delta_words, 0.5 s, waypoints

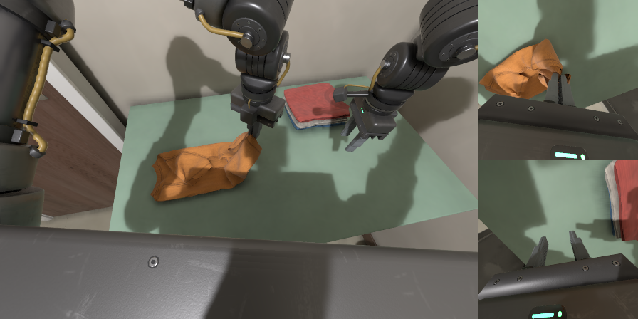R 300 396 301, 0 100 0, 6 0 100, 43. L 39 375 308, 1 100 0, 84 -1 -54, 4. Base. Camera 529, 0 86 51, 100 0 0

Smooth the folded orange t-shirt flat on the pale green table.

R right 0 L right 4 down 5 tipaway 0 open 2 B500500500
